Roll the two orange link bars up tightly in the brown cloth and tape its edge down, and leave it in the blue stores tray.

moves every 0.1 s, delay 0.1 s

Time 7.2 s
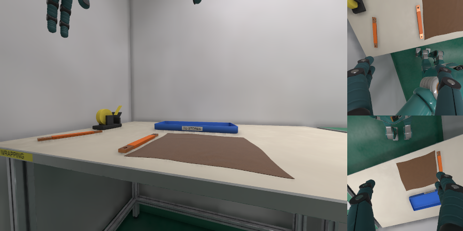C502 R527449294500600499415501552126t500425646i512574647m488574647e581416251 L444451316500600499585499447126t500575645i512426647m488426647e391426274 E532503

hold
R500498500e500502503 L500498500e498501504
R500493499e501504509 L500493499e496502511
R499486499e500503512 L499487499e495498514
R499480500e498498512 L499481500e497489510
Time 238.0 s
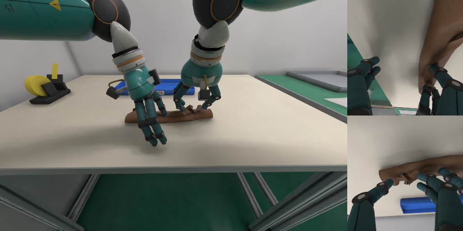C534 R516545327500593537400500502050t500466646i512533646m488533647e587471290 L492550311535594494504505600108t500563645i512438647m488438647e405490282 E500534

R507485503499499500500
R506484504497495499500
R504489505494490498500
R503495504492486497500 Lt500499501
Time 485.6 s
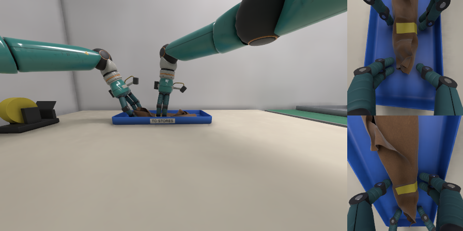C512 R490525370488599503497502400060t500461645i512538647m488538646e540466307 L462523368547588511501512401046t500532646i512469647m488469647e401482296 E499512

R500490500 L497491500
R500485500 L495486500
R501482500 L494484500
R504481500500500499500 L493481500500500501500
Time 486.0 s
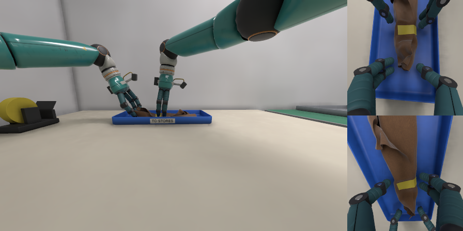C512 R490520370488599503497503400060t500461645i512538647m488538646e540464307 L461519369547588511501512401046t500532646i512469647m488469647e401480296 E499512

R508481501501500498500 L493479499501500502500
R514482502502499496500 L493477498501500504500
R521482503502499494500 L492475496500500506500
R524483504503499494500 L492473496501500507500
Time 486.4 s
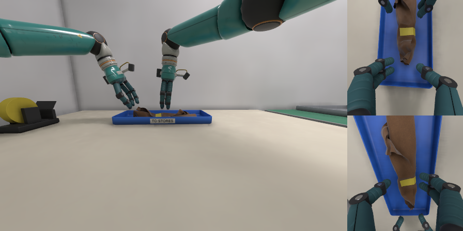C512 R494512370492600505498505400060t500461645i512538647m488538646e542460307 L458509368543589512500513401046t500532646i512469647m488469647e400475296 E499512

R525484504503499493500 L492474496501500508500
R519488503502499495500 L494481497500500506500
L497491499
hold
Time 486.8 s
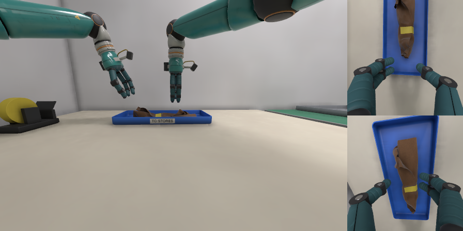C512 R503506372500600508500508400060t500461645i512538647m488538646e547456307 L454500366535593513499514401046t500532646i512469647m488469647e400468297 E499512

hold
R500500500 L500500500
hold
Rt500501500i500499500m500499500
Rt500509500i500491500m500491500
Rt500512500i500488500m500488500
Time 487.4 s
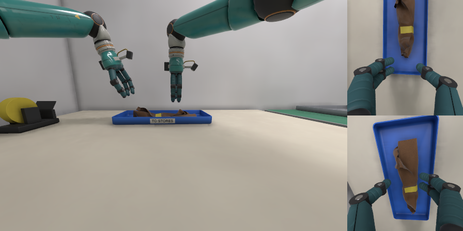C512 R503506372500600508500508400059t500461645i512538647m488537646e548455307 L454500367535593513499514401046t500532646i512469647m488469647e400468297 E499512

Rt500508500i500493500m500493500
Rt500507499i500495499m500495499
Rt500504500i500496500m500497500
Rt500508498i500494499m500494499
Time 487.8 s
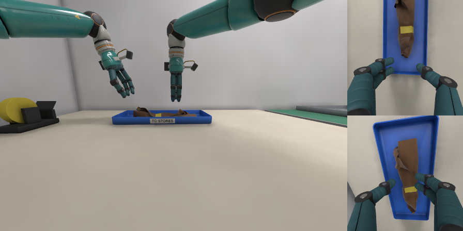C512 R503506372500600508500508400037t500473645i512527646m488527646e548455307 L454500367535593513499514401046t500532646i512469647m488469647e400468297 E499512

Rt500515495i500488497m500488497
Rt500503500i500498500m500498500
R503503503501498500500t500495502i500503501m500503501
R507507509502494500500i500505502
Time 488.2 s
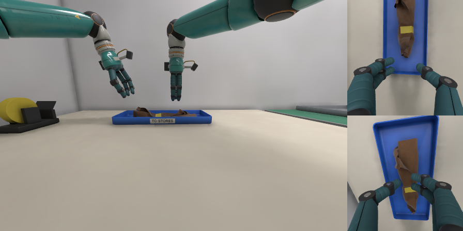C512 R504506372500600509501509400025t500479644i512522646m488522646e548456308 L454500366535593513499514401046t500532646i512469647m488469647e400468297 E499512

R509511513503491500500i500503501m500503501
R508512513503490500500
R506512509503492500500
R504512505
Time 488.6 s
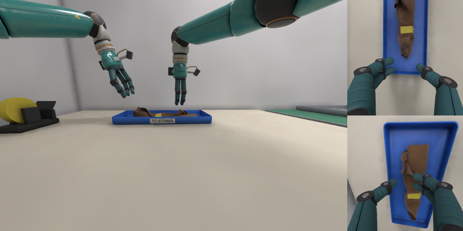C512 R507510377498599512513512402033t500474645i512525647m488525646e549458308 L454500367535593513499514401046t500532646i512469647m488469647e400468297 E499512

R502511503
R501512501
R500512500
R500512500e500503501
